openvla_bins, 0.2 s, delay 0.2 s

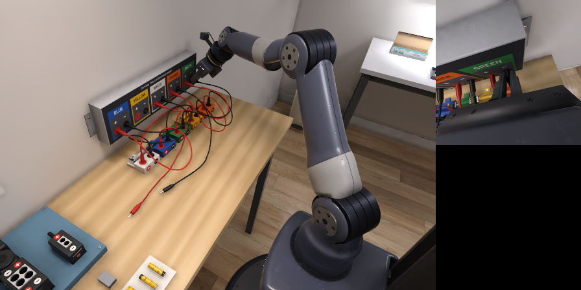R -85 -250 1044, -58 36 73, 50 -55 67, 10. Base. Camera 625, 7 -75 -66

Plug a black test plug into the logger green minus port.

128 128 128 128 128 128 59 128 128 128
